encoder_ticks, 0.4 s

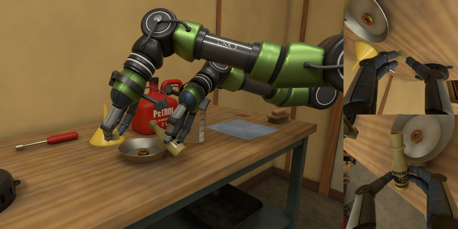R joints -16 26 82 49 -59 109, 708 59 68, 44 30 -85, -20 -89 -42, 28, tips 0 -22 144, 12 23 146, -12 23 146. L joints -9 48 58 -31 -82 -80, 830 133 111, 44 -23 -87, 17 97 -17, 16, tips 0 19 145, 12 -16 147, -12 -13 145. Torso joints 580. Camera 643 609 266, 11 -97 -23, -99 -11 -1
1864,2341,2983,2603,1378,3283,28,0,-22,144,12,23,146,-12,23,146,1942,2594,2713,1694,1117,1132,16,0,19,145,12,-16,147,-12,-13,145,580

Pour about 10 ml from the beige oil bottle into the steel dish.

1871,2352,2968,2618,1363,3302,14,0,-1,136,12,5,140,-12,5,140,1942,2593,2713,1694,1117,1132,1,0,16,144,12,-12,145,-12,-12,145,580
